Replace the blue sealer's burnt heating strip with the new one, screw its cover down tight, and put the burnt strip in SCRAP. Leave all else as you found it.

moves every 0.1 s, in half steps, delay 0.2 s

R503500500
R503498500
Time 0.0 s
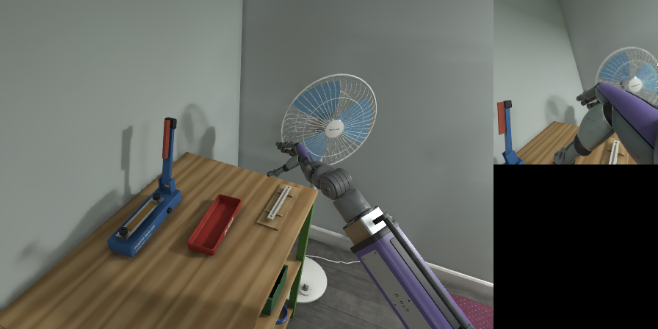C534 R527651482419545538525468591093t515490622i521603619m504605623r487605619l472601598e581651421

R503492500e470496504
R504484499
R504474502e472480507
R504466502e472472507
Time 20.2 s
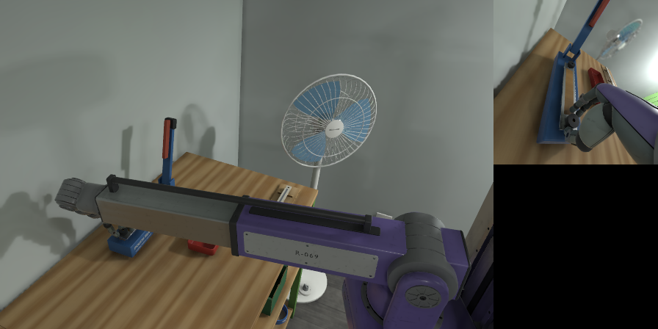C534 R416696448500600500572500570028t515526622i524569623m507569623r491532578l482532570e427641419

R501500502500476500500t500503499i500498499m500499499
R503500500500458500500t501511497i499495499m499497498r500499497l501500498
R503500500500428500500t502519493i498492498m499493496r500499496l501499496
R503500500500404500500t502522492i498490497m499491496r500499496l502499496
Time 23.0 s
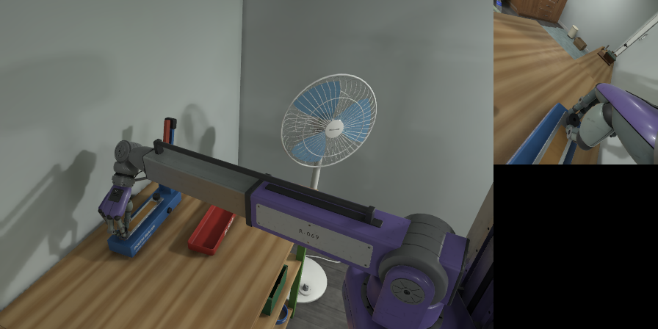C534 R416696448500600500473500404017t514531621i524562623m506563622r492528565l484531556e446641462

R503500500500504500500t500499500m500501500r500499500
R503500500500510500500
R503500500500528500500t500499500i499500500m500501500r500500499
R503500500500554500500t500499500i500501500
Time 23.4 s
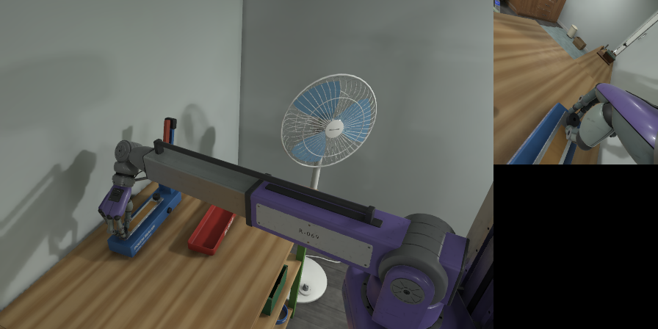C534 R416696448500600500471500404021t514529622i524565623m506565622r492528566l484530556e446641462

R503500500500582500500t500496500i500504500m500503500
R503500500500602500500m500503500
R503500500501614502500t500498500i500502500m500503499
R502500499501618502500i500501500m500501500r500500502l500500502
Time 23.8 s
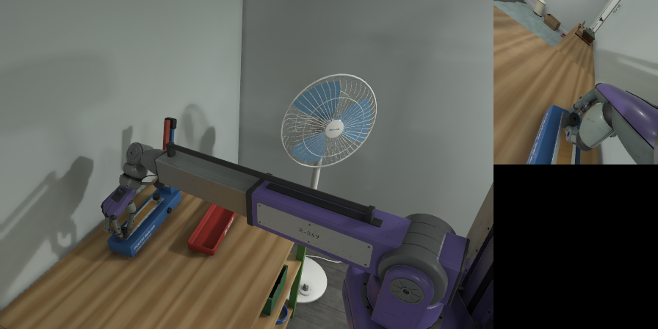C534 R416696448501600500434500425025t514527622i524567623m506567622r492528565l484531556e454641459

R502498499501620502500t501500500i500502500r499501506l499500505
R502498499501618502500l499501510
R500498497504616502500r500500505
R500498497504614502500i499500500m501501501r500501503l500501504
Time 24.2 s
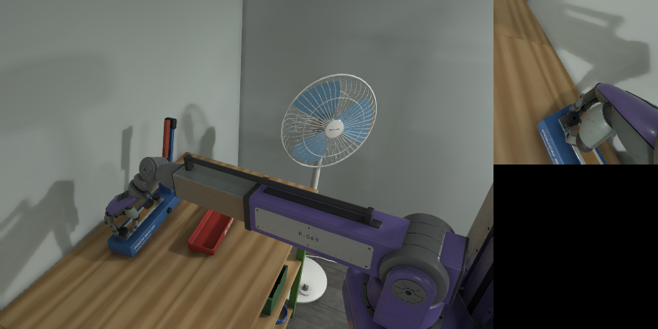C534 R416696449502600499400502498029t514525621i524569623m506569622r492529569l483530560e468641443

R500498497504616502500r500501503l500501502
R500498497503618500500r500501503l500501502
R499498498503618500500l500501502
R498498501504618499500r500501502l500501502
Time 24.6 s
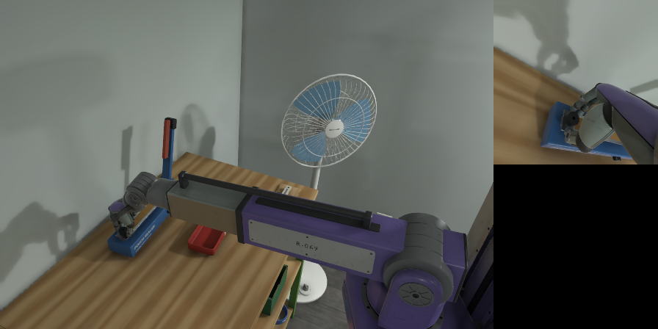C534 R416696448500600498429501571029t515525621i523570623m507570623r492530574l482532566e467641424

R500498500503620497500r499501502l500500504
R500498500503620497500
R500498500500620497500l500500502
R500500500500618497500
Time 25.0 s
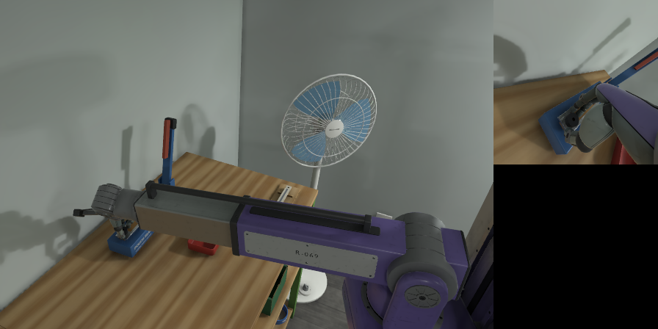C534 R416696448499600499504501600030t515525621i523570623m507570623r491531578l482532569e450641414

R500500500500596497500
R500498500500552497500
R502498499500518497500
hold
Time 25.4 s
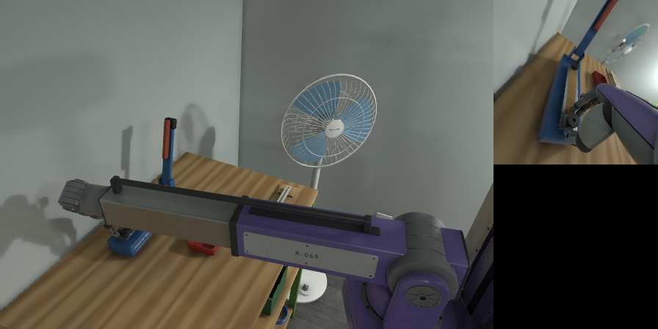C534 R416696448499600500569501572030t515525621i523570623m507570623r491531578l482532570e430641417

hold
Ri500498500m500498500
R501502502499498498500t500504501i500494500m500494500
R501500502500496500500
R501500502500492500500t500504500i500494499m500494499
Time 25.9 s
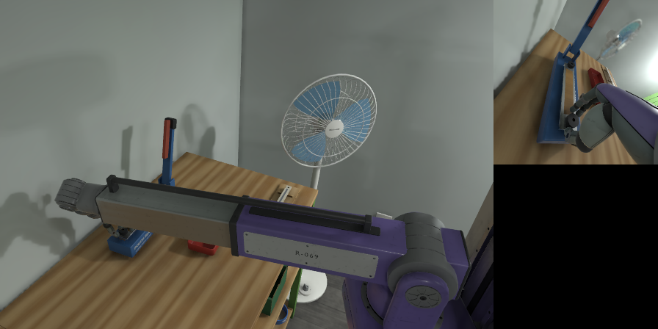C534 R416696448500600500572500570029t515525621i523569623m507570623r491531578l482532570e427641418

R503500500500476500500m500496500
R503500500500456500500t501509497i500495499m499496498r500500498l501500500
R503500500498428501500t502517494i499492498m499493497r501499496l501499497
R503500500498404501500t502524491i498489497m499490495l502499496
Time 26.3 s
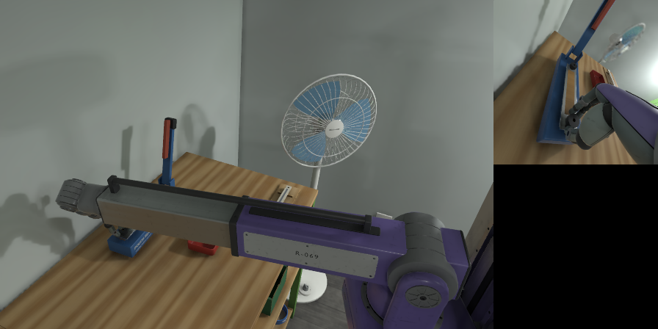C534 R416696448500600500566500575021t515528622i524563623m507564623r491531578l482532570e429641417

R503500500501392502500t501522492r500499496
R503498500501390502500r500499496l502500496
R504498499501390502500r500499496l501499496
R504500499500388503500r500499496l501499496
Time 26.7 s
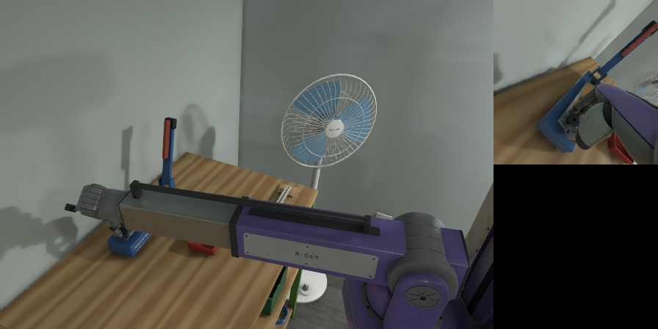C534 R415696448501600499511501599017t516530622i523562622m506562622r492530575l483531566e444641413

R506500501500388503500t499520492i499489497m500490496r500499496l500499496
R504498502500388503500r500499496
R504498502500388503500i498488497r500499496l500500498
R504500502500388503500r500499496l501501498
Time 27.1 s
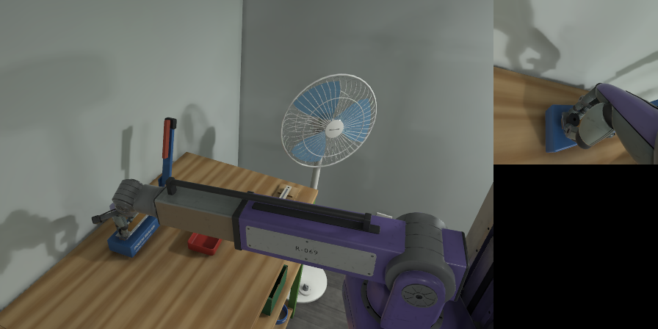C534 R416696448501600500439501579017t517531621i524563623m505563622r492529571l484530561e463641419

R504500502498388501500
R503500503498388501500
R503498503498388501500t500518493i498487497m500488495r500500497l500500499
R503498503497388500500
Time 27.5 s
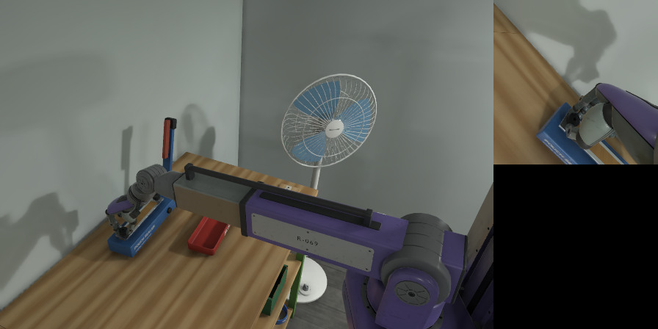C534 R416696448501600501401501513016t515532621i524563623m505564623r492528567l484531558e470641435

R503500503497388500500
R503500503497388500500
R503498503497394500500
R503498503499404498500
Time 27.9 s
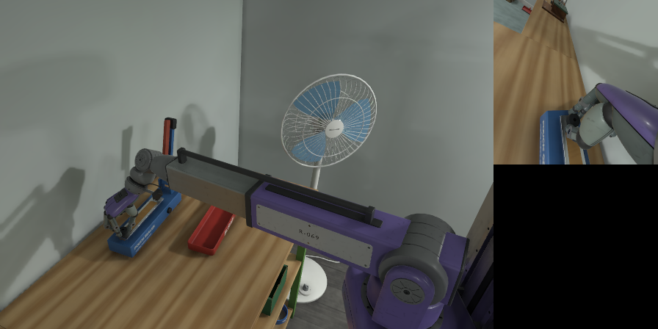C534 R416696448500600501420501440016t514531621i524562623m505563623r492528565l483531557e461641453

R501498502499438498500
hold
hold
R503500503499500498500
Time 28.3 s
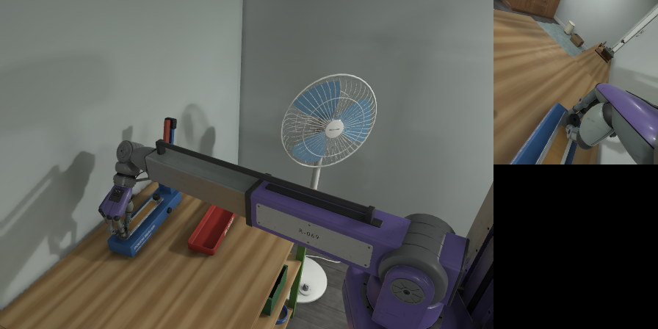C534 R416696448499600501471500404016t514531621i524562623m505563623r492528565l483531557e446641462

hold
hold
Rt501510497i499495499m500494498
R501500502500502500500t501500500i500499500m500501500r500500501
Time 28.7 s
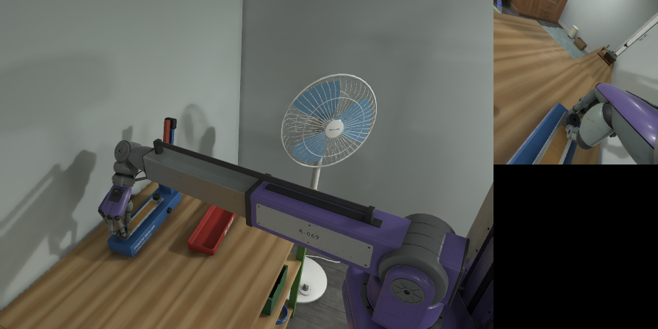C534 R416696448500600500473500404016t514531621i524562623m505563623r492528565l483531557e445641462

R501500502500508500500t500499500i500501500r500500501
R501500502500516500500r500500499
R503500500500540500500t500499500i500501500m500501500r500500499
R503500500500568500500
R503500500500594500500t500495500i499505500m500505500r500500501
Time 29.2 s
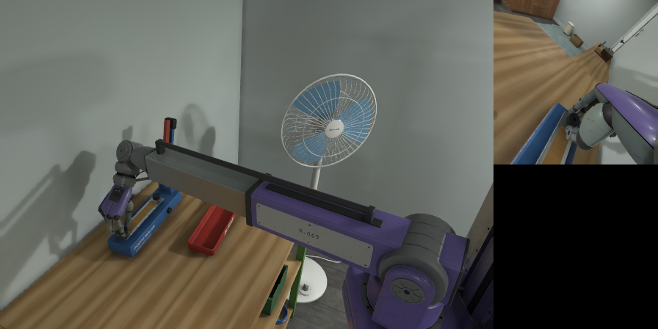C534 R416696448500600500465500406020t514529622i524564623m505565623r492528566l483531557e447641462

R501500502501610502500t501496500i499507500r499501505l499500506
R503500500501616502500i499506499m501503500r499501506l500499507
R503498497501618502500i500502499m501500500r499503509l499501509
R503498497501618502500l500501505
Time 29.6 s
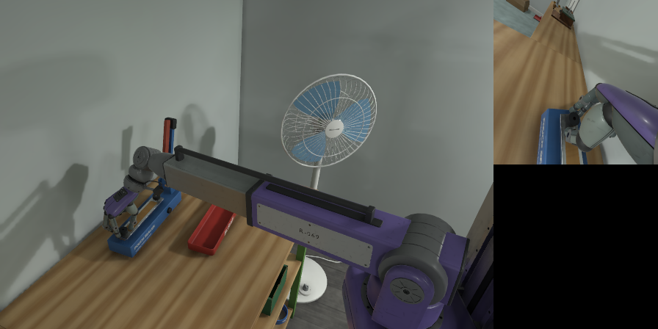C534 R416696449501600500414501449029t514525622i524569623m505570623r492528569l483530559e461641454

R502498499503618503500i500499500r500502505
R502498499504616502500l500501502
R500498497503614500500l500501505
R500500497503614500500
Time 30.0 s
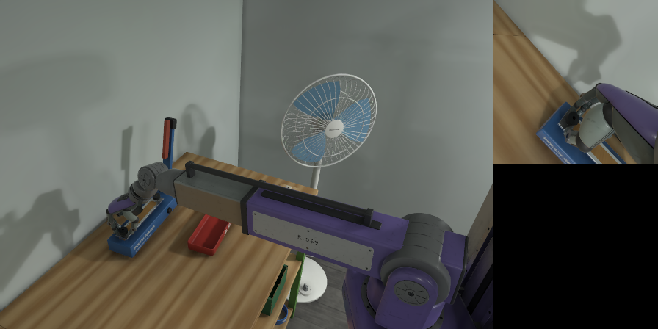C534 R416696449501600499404501528030t515525622i524570623m506569623r491531577l483531566e470641435

R500500500503618500500
R500498500504618499500
R500498500503620497500
R500498500503620497500
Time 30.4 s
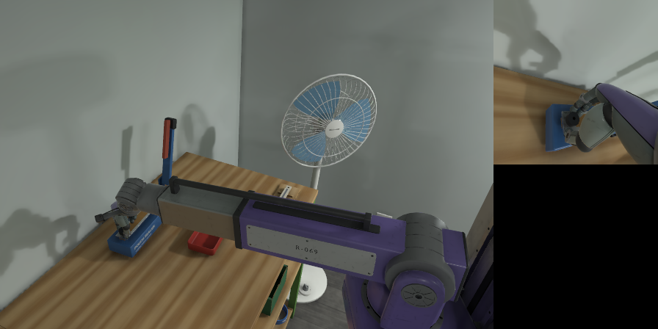C534 R416696448499600498454501589030t515525622i523570623m506569623r492531578l482532570e463641419

R500498500502620496500
R500498500500618497500
R500500500500612497500
R500500500499576496500
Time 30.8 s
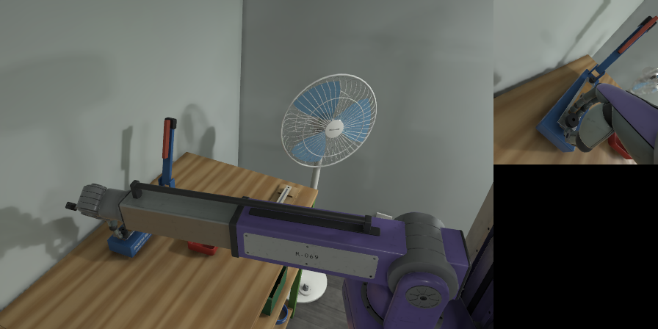C534 R416696448499600500535501594030t515525622i523570623m506569623r492531578l482532570e442641413

R501500502499534496500
R503498500
hold
R502500499
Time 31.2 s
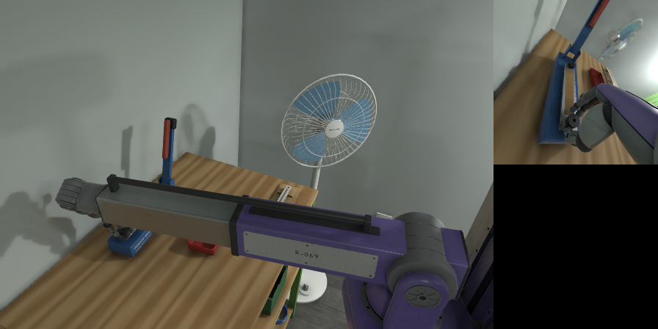C534 R416696449499600500572500570030t515525622i523570623m506569623r492531578l482532570e427641419

Rt500503500i500499500m500497500
R503502500500498500500t500505500i500495500m500495500
R503500500500496500500i500492500m500495500
R503500500500496500500t500499500i500497500m500495500
R501500502500488500500t500499500i500496500
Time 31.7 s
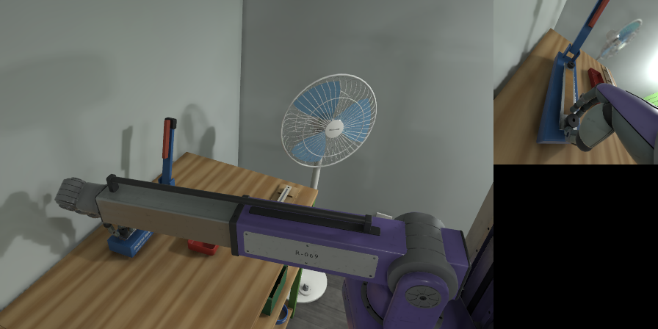C534 R416696448500600500572500570026t515527622i523568623m506567623r492531578l482532570e427641419

R501500502500470500500t501506499i500499500m500498499
R503500500500444500500t501515496i499495499m500495498r500499496l500500498
R503500500500416500500i499495499l501499496
R503500500500398500500t501514495i499493498m500494497r500499496l502499496
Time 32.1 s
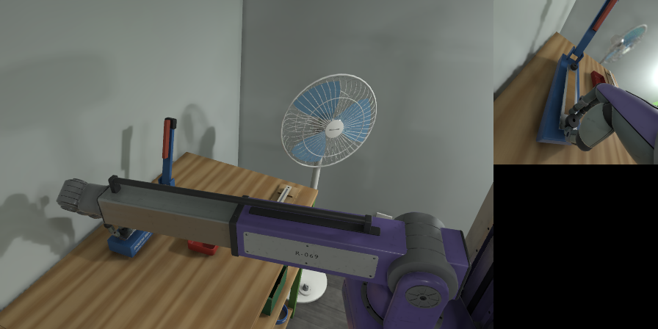C534 R416696448500600500564500577021t515527622i524563623m506563623r492531578l482532570e429641417

R503500500501390502500t501515495i499492498m499493497r500499496l502500496
R503500500500388503500t500517494i499491497m499492496r500499496l501500496
R503500500500388503500t500519493i499490497m499492496r500499496l501499496
R503500500500390503500t500520493i499489497m500491497r500499496l500499496
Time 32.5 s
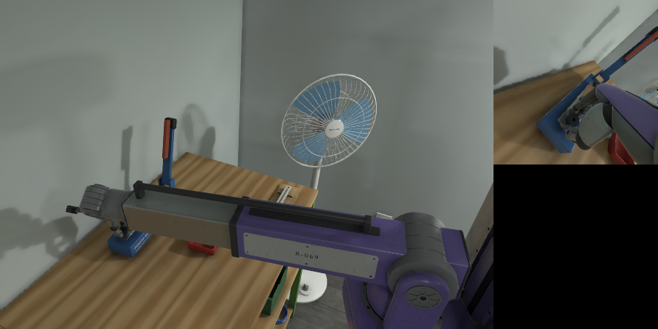C534 R416696448501600500504500600018t516530622i523563623m506562622r492530574l484531565e446641413

R503498500500388503500r500499496l500500496
R504498502500390503500t500519493i498488497r500499496
R504500502500390503500m500490496r500499496
R504500502498388501500m500490495r500500496l500501498
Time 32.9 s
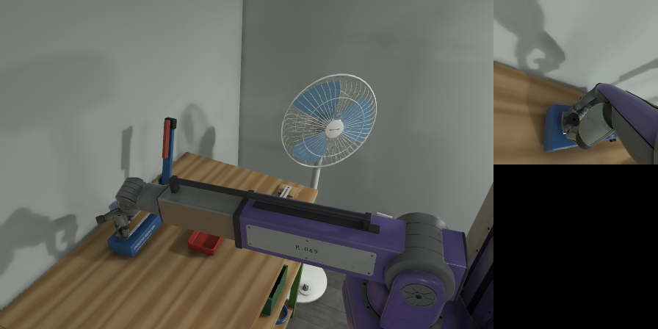C534 R416696448501600500432501574017t516531621i524564623m506562622r492529570l483530560e464641420

R504500502498388501500
R501500502497390503500
R503500500497388503500t501517493r500500497
R503498500497388500500
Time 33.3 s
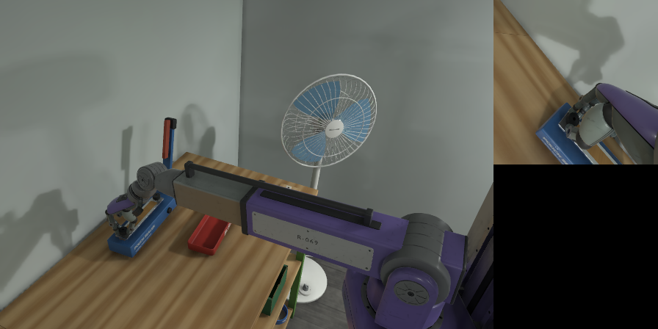C534 R416696448501600501400501506017t515532621i524564623m506563622r492528566l483531557e469641437

R503498500497386500500
R503500500497390500500
R503500500497396500500
R503498500499416498500
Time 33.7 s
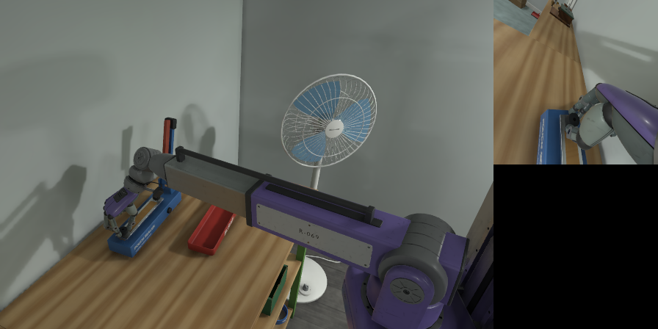C534 R416696448500600501425501434017t515531621i524564623m506563622r492528564l483532556e460641455

R504498502497454497500
hold
hold
R503500500500502500500t502515495i499491498m499492497
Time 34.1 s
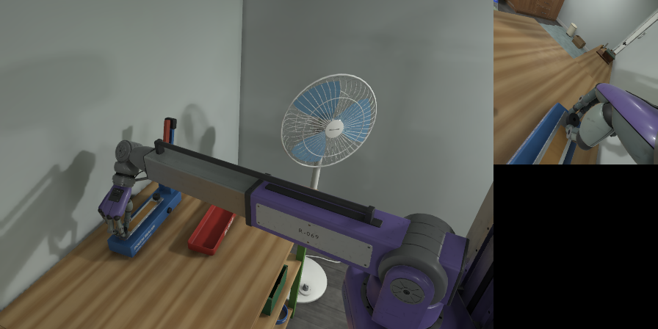C534 R416696448500600500472500404017t514531621i524563623m506563622r492528564l483532556e446641462

R503500500500504500500t501506498i499497499m500497499r500500499
R503498500500508500500t500499500i500501500m500501500r500500501
R503500500500518500500r499500500
R503500500500542500500t500499500i500501500r500500499
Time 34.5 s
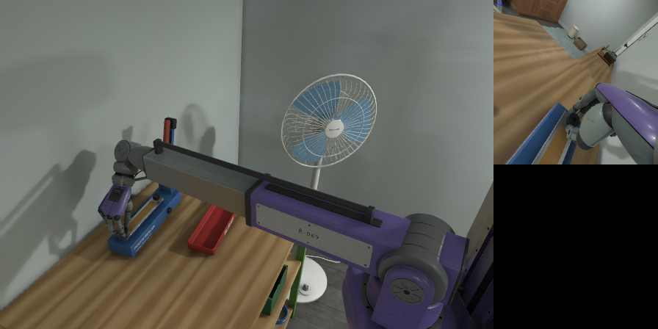C534 R416696448500600500472500404018t514531621i524564623m506563622r492528564l483532556e446641462

R503500500500568500500m500501500r500500499
R503500500500594500500t501498500i500503500m500503500r501500500
R503500500500612500500t501497500
R503500500501618502500t500498500m500502499
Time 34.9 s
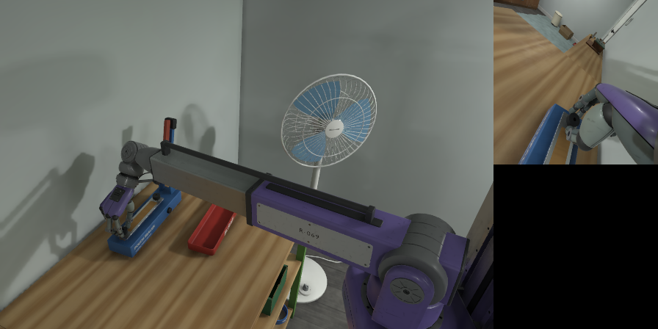C534 R416696448500600500448500414022t513529621i524565623m506566623r492528565l483532556e452641460

R503498500501620502500t500499500r499500500
R502498499503620503500i500501500m500501500r499501505l499500504
R500498497503620503500r499501506l499500508
R500498497503616503500r500501506l500500507
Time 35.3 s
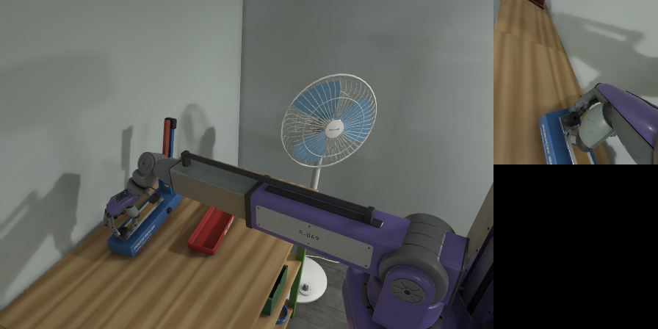C534 R416696449502600500403502477027t514526621i524568623m506568622r493528565l483531556e467641445

R500498500503616503500t501499500l500500503
R500498500504614502500r500501503l500501502
R500498500503618500500i500501500r499501503l500500502
R497496500503618500500m500501500r499502505l500501506
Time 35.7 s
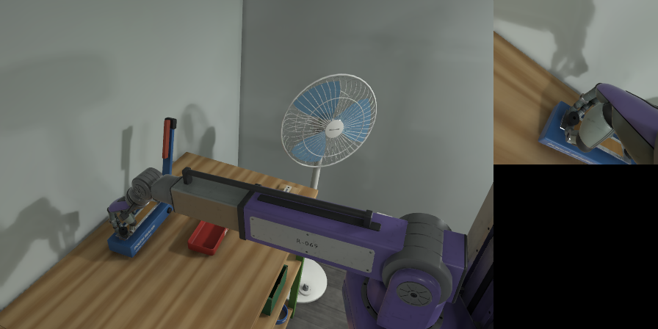C534 R416696448501600498416502555028t514526621i524569623m506569622r492529572l482531563e468641426

R498496501503620500500
R500498500504620499500l500500504
R500498500503620497500r500500501l500500502
R499498498502620499500l500500502
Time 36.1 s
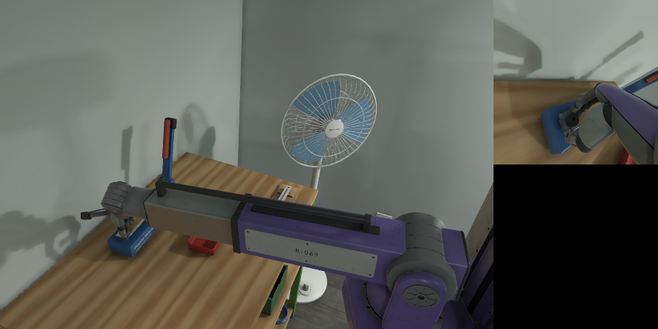C534 R416696448500600498483501599029t515525621i524570623m506570622r491531577l482532568e453641414

R500500500500614497500
R500500500500576497500
R500500503500534497500
hold
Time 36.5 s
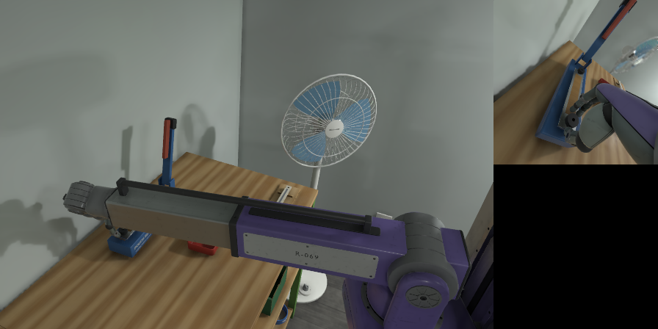C534 R416696448499600500560501580029t515526621i524570623m506570622r491531579l482532570e431641416

R503500500
R502500499
hold
hold
R500500500
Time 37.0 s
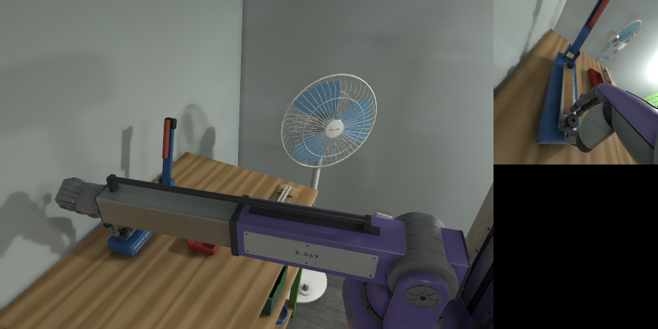C534 R416696448500600500572500570029t515526621i524570623m506570622r491531579l482532570e427641418

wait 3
Rt500502500i500498500m500498500
Rt500504500i500496500m500496500
Ri500496500
Ri500496500m500496500
Rt500498501i500496500m500496501
Ri500496500
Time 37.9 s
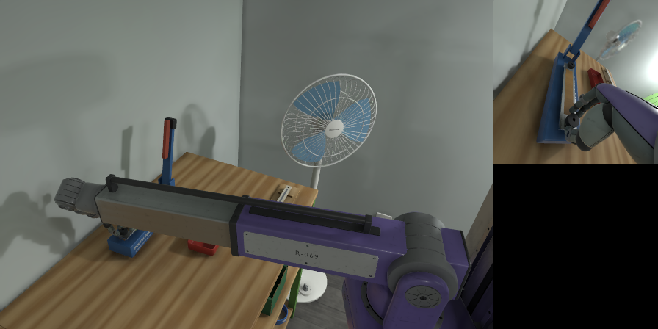C534 R416696448500600500572500570023t515528621i524566623m506567622r491531579l482532570e427641418

Rt500503499i499498499m500500499r500500499
Rt501513496i499495498m500496497r500499496l501500498
Rt502521493i498491498m500492496l501499496
Rt502521492i498489497m500491496r500499496l502499496
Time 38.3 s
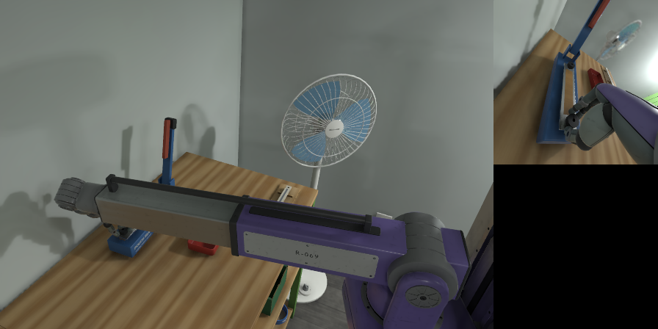C534 R416696448500600500572500570021t515527622i524564623m506564623r491531579l482532570e427641418

Rt502517494m499492497r500499496l502499496
R503500500498498501500t501513496i499491498m499494498r500499496l502500496
R503500500498488501500r500499496l501499496
R503500500500470500500r500499496l501499496
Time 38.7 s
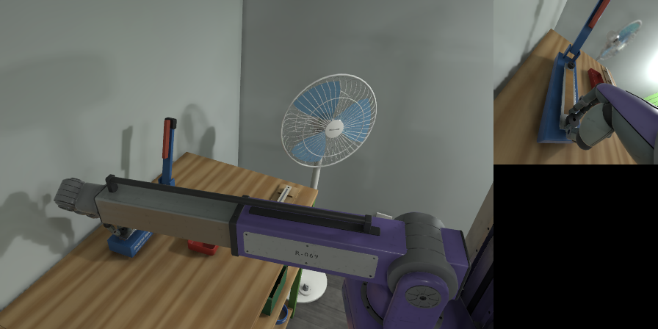C534 R415696448500600500571500570017t515531621i523563623m506563622r491530574l484531565e427641418

R503500500500444500500r500499496l500500497
R503500500500416500500t501515495r500499496
R503500500501398502500t501517494i498490498m500493498r500499496l500501498
R503500500501390502500t502519493i498489497m500492497r500500496
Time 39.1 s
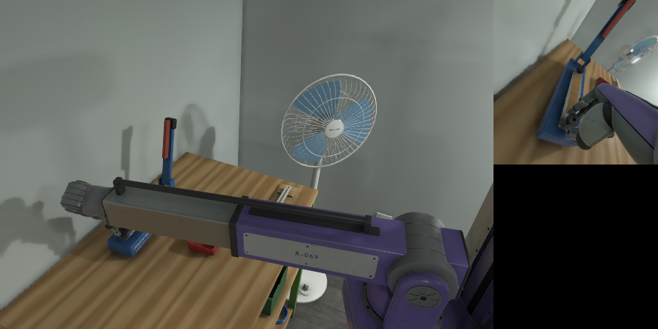C534 R415696448500600499549500587017t515530621i524563623m505563622r492529570l484530560e432641416

R503500500501388502500t502520493m500491497r500500496l500501498
R503500500500388503500
R503500500500388503500t501520492r500500497
R503500500500388503500
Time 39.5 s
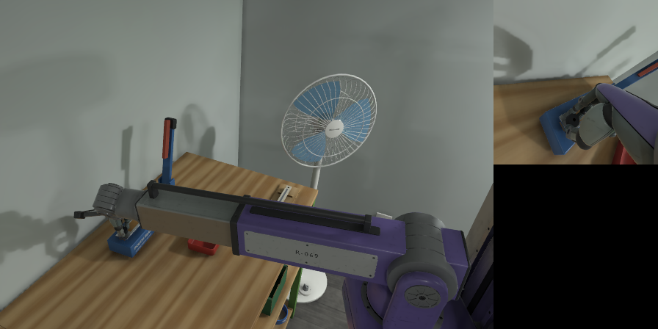C534 R415696448501600500476500597016t516531621i524563623m505562622r492528566l483531557e451641413

R503500500500388503500
R504500502500388503500
R503500503498390501500
R501500502498388501500
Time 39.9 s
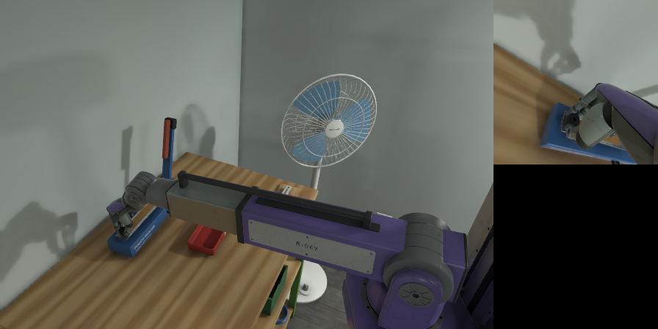C534 R416696448501600500414501552016t515532621i524563623m505563622r492528565l483531556e467641424

R501500502497388503500
R501500502497388503500
R501500502497388500500
R501500502497388500500t500518493i498487497m501491496r500501498
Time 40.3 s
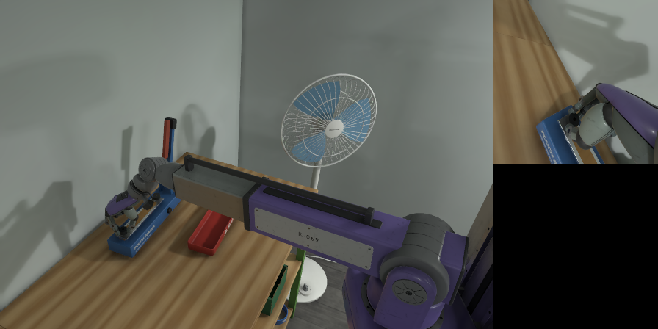C534 R416696448500600501403501477016t515532621i524563623m505563622r492528565l483531556e468641442

R501500502497390500500
R501500502497394500500
R501500502499416498500
R501500502499456498500
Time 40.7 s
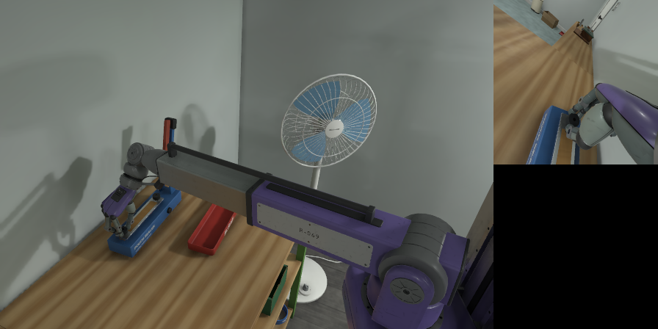C534 R416696448499600501447500415016t515531621i524562623m506563622r492529565l483531556e455641458

R501500502499486498500
R503500500499498498500
hold
Rt501516494i498491497m500493497
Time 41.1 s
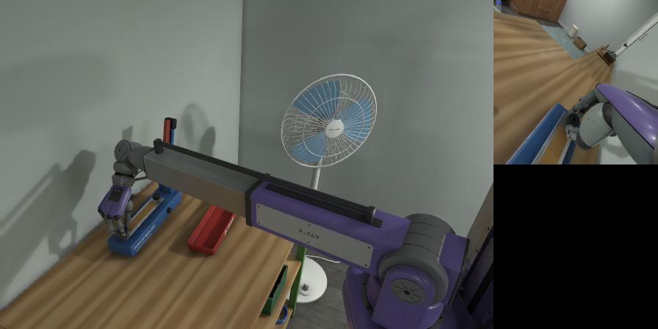C534 R415696448500600500473500404016t514531621i524562623m506563622r492529564l483531556e446641462

R501500502t501506498i499497499m500497499r500500499
R501500502500502500500t501500500i500501500m500501500r499500500
R501500502500506500500t500499500r499500500
R503500500500512500500i500501500m500501500r500500499
R503500500500526500500t500499500r500500499
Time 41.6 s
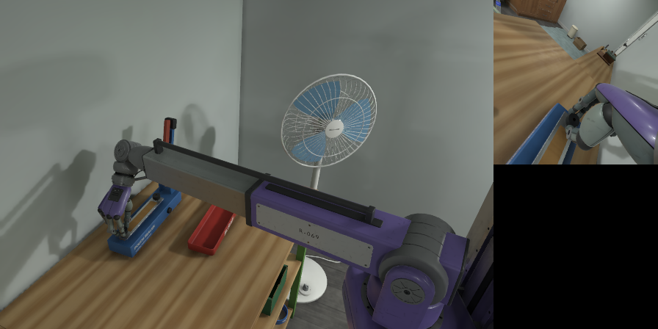C534 R415695448500600500472500404019t514530621i524563623m506564623r492529565l483531556e445641462

R503500500500544500500t500497500i500503500m500502500r501500500l500500501
R503502500501568502500t501495500i499506500m500505500r500500503l500500502
R503502500501590502500t501496500i499507499r500501507l500500508
R502500499501604502500t501499500i499504499m500502500r499501505l500500510
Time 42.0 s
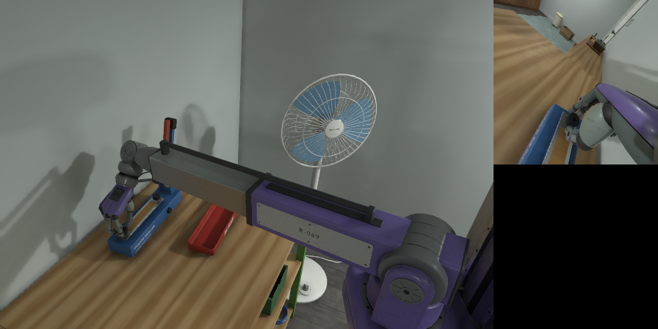C534 R416696448501600500450500413023t514528621i524566623m506566623r492529565l483531556e450641461

R502498499501608502500i500501500l499500505
R502498499501608502500i500499500r500501503l500500505
R502500499501608502500r500501503l500500505
R503500497501606502500i500499500
